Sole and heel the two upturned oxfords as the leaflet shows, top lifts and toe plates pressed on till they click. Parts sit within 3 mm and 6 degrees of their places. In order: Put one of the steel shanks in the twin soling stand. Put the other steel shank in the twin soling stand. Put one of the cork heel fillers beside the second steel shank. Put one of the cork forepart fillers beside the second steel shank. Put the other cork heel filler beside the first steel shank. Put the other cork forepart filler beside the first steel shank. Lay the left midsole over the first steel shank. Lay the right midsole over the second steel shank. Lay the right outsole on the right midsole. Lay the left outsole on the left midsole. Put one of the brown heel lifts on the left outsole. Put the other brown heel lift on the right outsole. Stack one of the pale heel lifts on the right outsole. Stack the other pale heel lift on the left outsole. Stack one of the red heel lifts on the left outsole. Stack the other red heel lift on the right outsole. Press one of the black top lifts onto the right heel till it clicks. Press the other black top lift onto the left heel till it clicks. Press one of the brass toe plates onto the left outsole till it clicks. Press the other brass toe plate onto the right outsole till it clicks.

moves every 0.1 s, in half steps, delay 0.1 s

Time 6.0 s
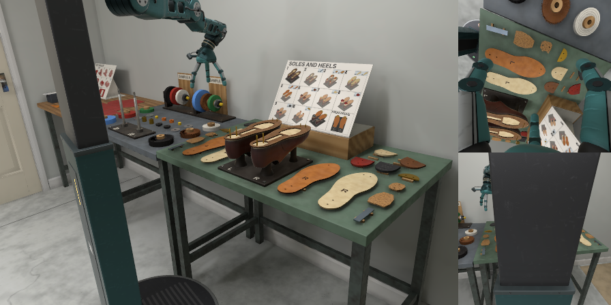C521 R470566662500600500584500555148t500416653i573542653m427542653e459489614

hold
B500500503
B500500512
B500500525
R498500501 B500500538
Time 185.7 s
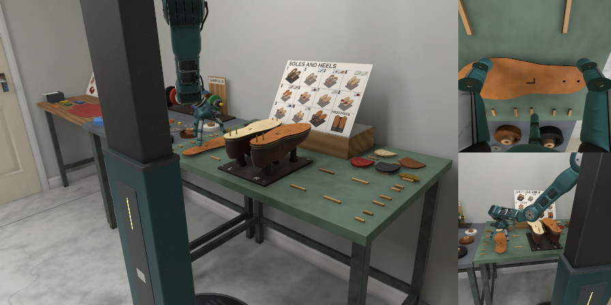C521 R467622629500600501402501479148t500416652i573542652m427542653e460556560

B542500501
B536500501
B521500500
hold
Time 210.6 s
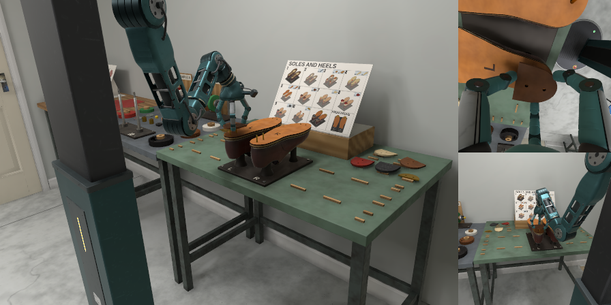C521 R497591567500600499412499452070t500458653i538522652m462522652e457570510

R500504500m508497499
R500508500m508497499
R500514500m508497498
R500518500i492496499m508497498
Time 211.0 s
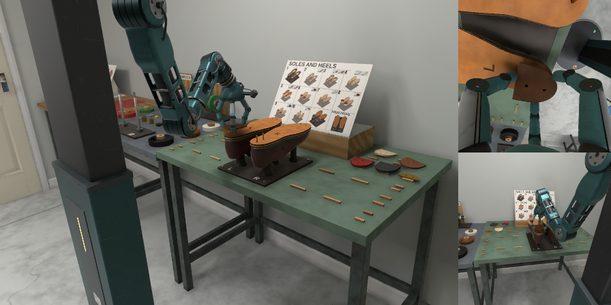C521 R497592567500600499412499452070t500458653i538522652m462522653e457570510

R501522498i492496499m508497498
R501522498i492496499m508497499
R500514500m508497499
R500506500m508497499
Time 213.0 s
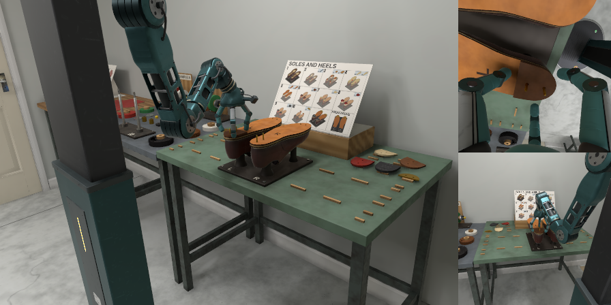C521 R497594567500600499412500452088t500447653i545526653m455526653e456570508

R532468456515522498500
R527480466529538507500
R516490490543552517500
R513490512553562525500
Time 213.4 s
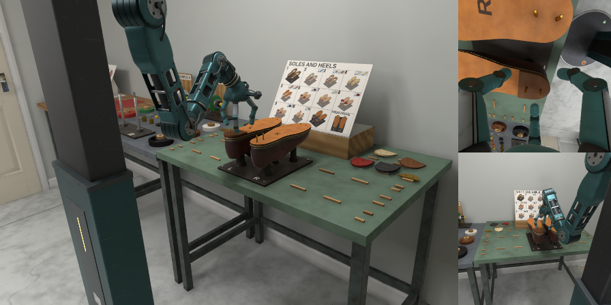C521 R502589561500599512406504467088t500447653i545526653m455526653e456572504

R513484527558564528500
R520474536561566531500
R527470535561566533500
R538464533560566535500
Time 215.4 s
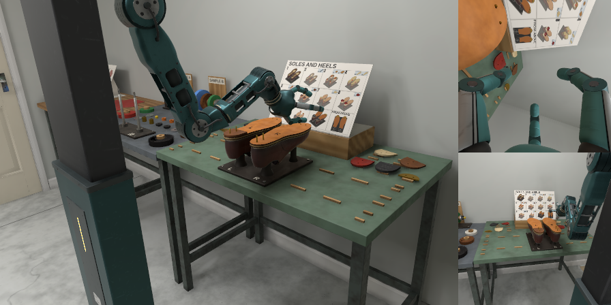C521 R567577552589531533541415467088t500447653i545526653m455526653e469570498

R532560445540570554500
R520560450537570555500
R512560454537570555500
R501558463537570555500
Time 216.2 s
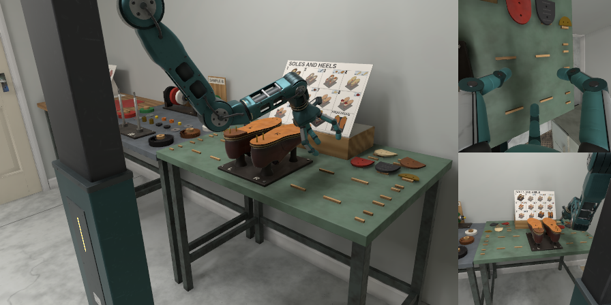C521 R571604532541590489503487401088t500447653i545526653m455526653e488561499

R475522501530566557500
R475512507528560552500
R478504510524552545500
R484498510517538532500
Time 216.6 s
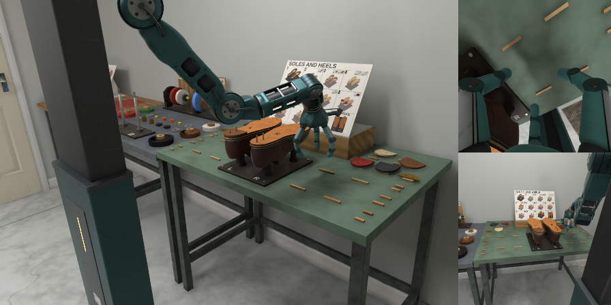C521 R565609533499600501459500409088t500447653i545526653m455526653e495556498

R492496506511524520500
R495498503505510510500
hold
R500500500500500500500
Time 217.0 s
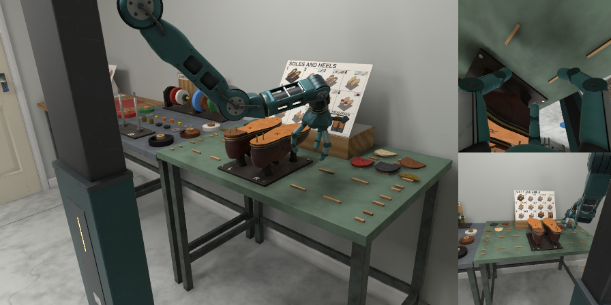C521 R563608534487599509446500416088t500447653i545526653m455526653e497555498

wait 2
R500510500e500512500
R500528500e500528500
R499542502e498542499
R499546502e500546500
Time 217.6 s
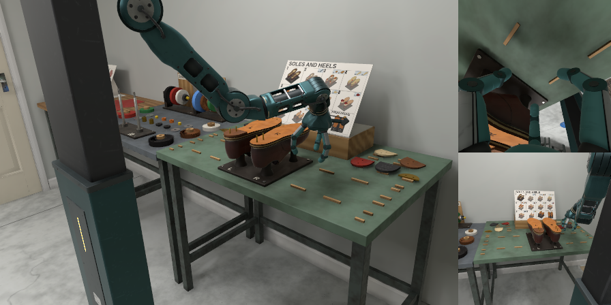C521 R563612534487599509446500416088t500447653i545526653m455526653e497560498

R500544500e500546500
R500534500e500538500
R500516500
hold
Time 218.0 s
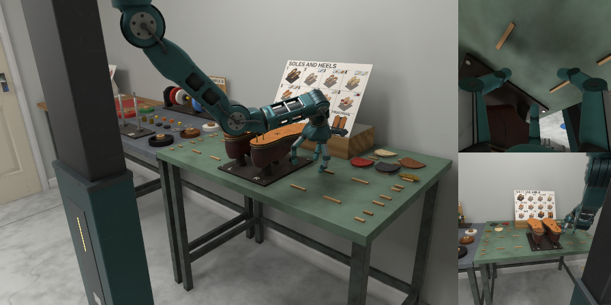C521 R563621534487599509446500416088t500447653i545526653m455526653e497568498

hold
hold
hold
B502500499
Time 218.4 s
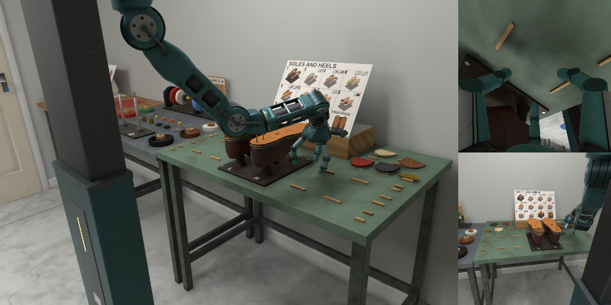C521 R563620534487599509446500416088t500447653i545526653m455526653e497567498

B508500497
B518500493
B529500489
B539499486
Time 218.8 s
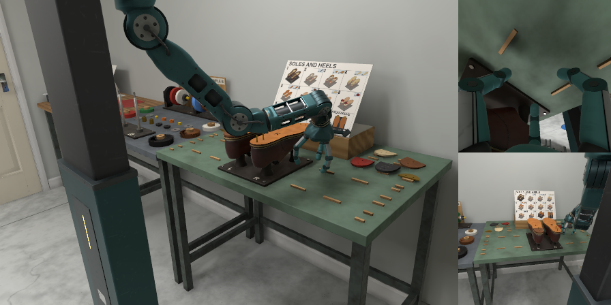C521 R568620536487599510445501417088t500447653i545526653m455526653e502567501

B548499482
B555499480
B561499479
R502500499 B565499477
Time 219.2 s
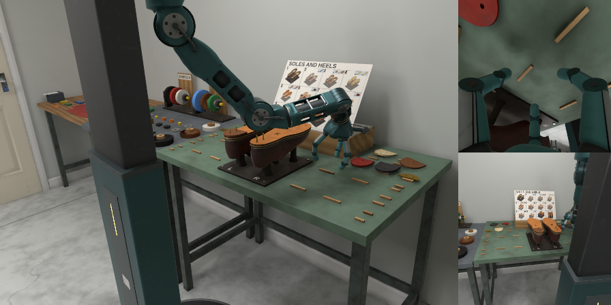C521 R589620543487599510440501420088t500447653i545526653m455526653e521567512

B568498475
B570498474
B570498475
B568499477
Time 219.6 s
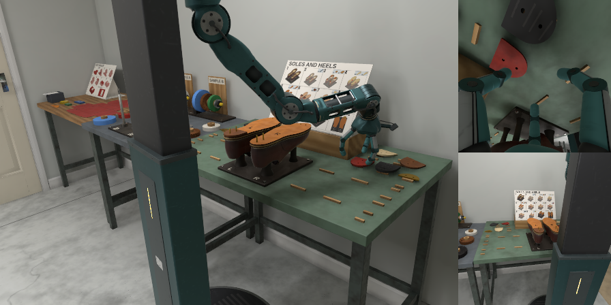C521 R616621550488599511434500425088t500447653i545526653m455526653e546567524

R498500499 B564499478
B560499479
B553499480
B545499483
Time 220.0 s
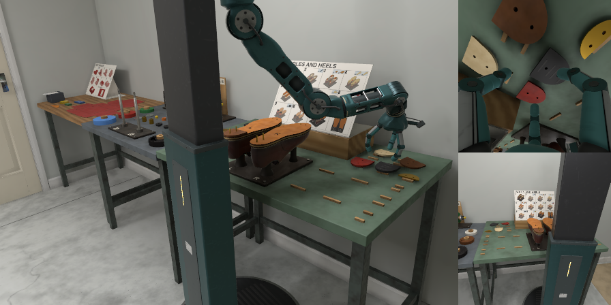C521 R640621555489599512430500429088t500447653i545526653m455526653e568567534

R498498499 B536499487
B527499491
B516500495
hold
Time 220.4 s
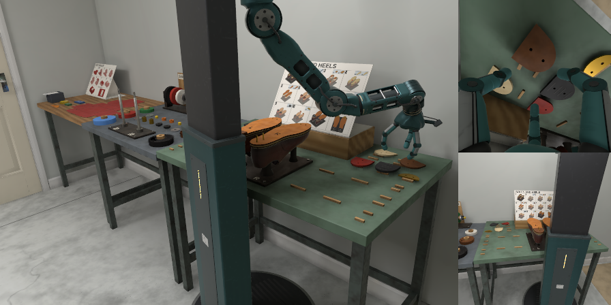C521 R652621557489599512427500431088t500447653i545526653m455526653e579567537

hold
hold
hold
hold
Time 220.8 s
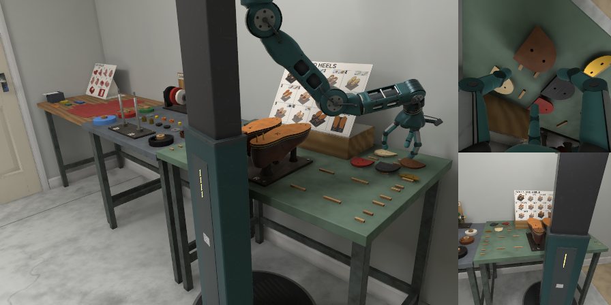C521 R651620557489599512427501431088t500447653i545526653m455526653e579567537

hold
hold
hold
R501498498
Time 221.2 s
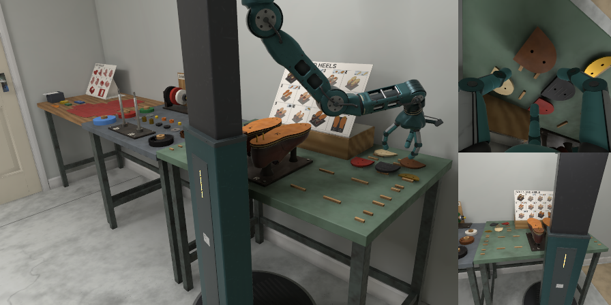C521 R652621557489599512427500431088t500447653i545526653m455526653e579567537

R509500497t500505500i496498500m504498500
R521504494498502499500
R535518488t500505500i496498500m504498500
R545530482499502498500t500505499i494496499m506496499
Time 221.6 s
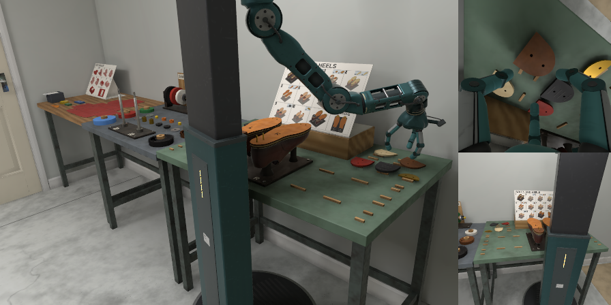C521 R656622555489599511427500432080t500452653i542524653m458524653e583564537

R536534486499502498500t500516497i481489495m519489495
R519532491t500505499i494496499m506496499
R507526496t500497501i504503501m496502501
R502518499t500491502
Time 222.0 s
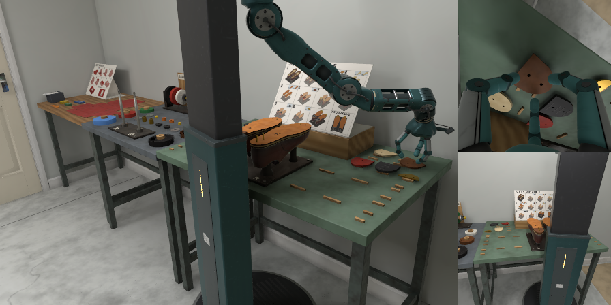C521 R661629553490599511426500433061t500459651i533519651m467519651e589557536

R500510500
hold
hold
R500500500500502500500
hold
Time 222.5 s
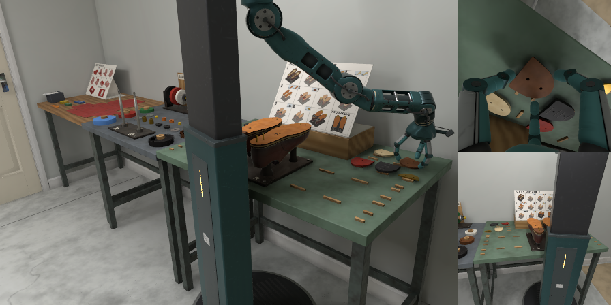C521 R661630553491599511426500433076t500454653i540523652m460523652e589557536

hold
R498506501
R497510503501502498500
hold
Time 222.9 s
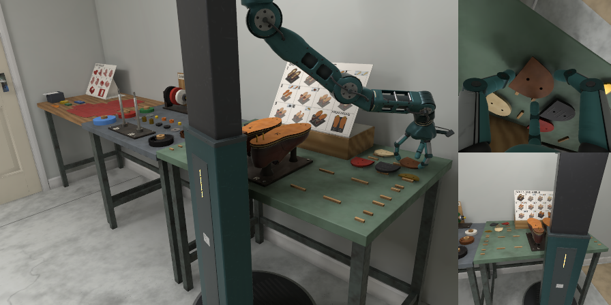C521 R661631553491599511425500433076t500454653i540523652m460523652e589558536

hold
hold
R500500500t500505500i496498500m504498500
hold
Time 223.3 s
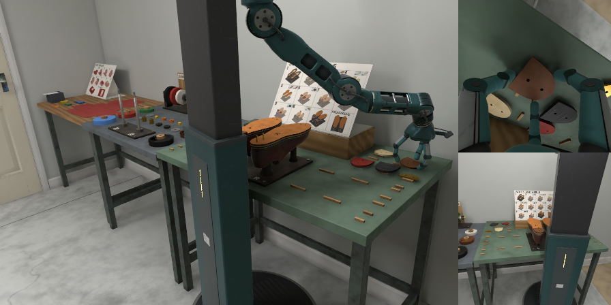C521 R661631554492599511425501434075t500454653i539523652m461523652e588558536

Rt500505500i496498500m504498500
Rt500505500i496498500m504498500
Rt500506500i496497500m504498500
Rt500501500i499499500m501499500
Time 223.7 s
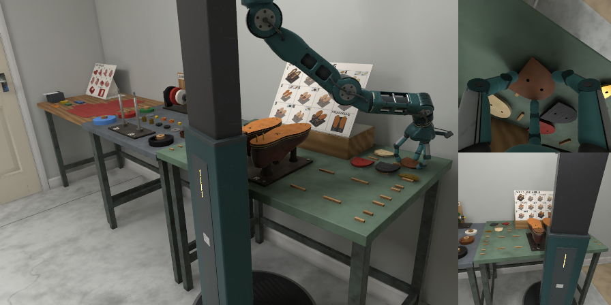C521 R661631554492599511425501434065t500460653i536521653m464521653e588558536

Rt500504499i494497499m506497499
Rt500504498i493496498m507496498
Rt500507498i492495498m508495498
Rt500506499i492495498m508495498
Rt500505499i492495498m508495498
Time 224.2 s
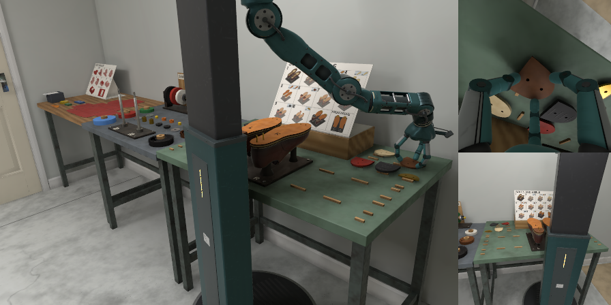C521 R661631553492599511425501434057t500465652i532519652m468519652e589558536

Rt500506499i491495498m510494498
Rt500507498i490494497m511494497
R500500500t500508498i488493497m512493497
R500494500
R500484500
R500470500
R500462500
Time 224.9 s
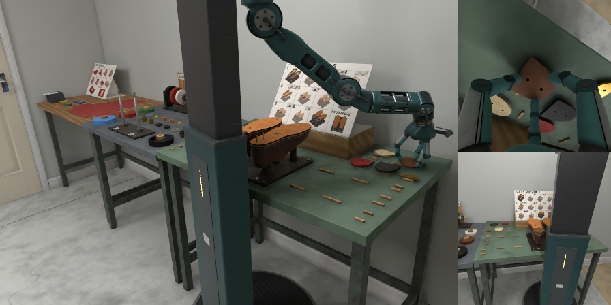C521 R661629553491599511425501434056t500465652i532518652m468519652e587559536

R500458500
R500468500
R500484500
hold
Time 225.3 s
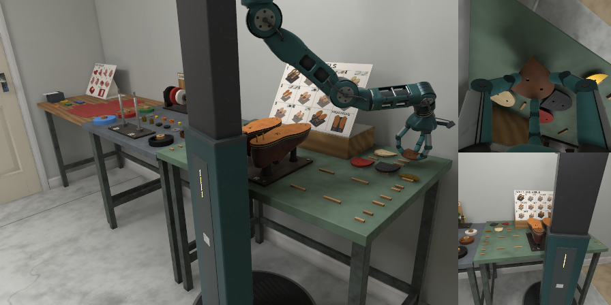C521 R661622553492599511425501434056t500465652i532518652m468519652e586560536

hold
hold
B496500501
B490500502
B483500504
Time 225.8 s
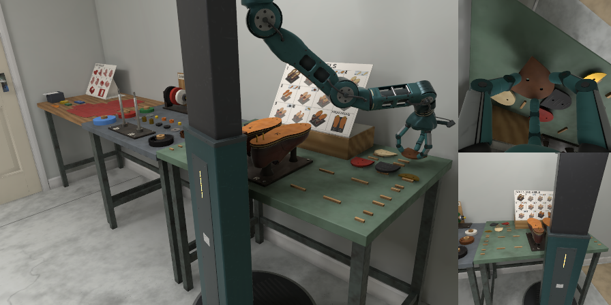C521 R661622553491599511425501434056t500465652i532518652m468519652e586560536

B475500506
B468500509
B461500510
B456499511
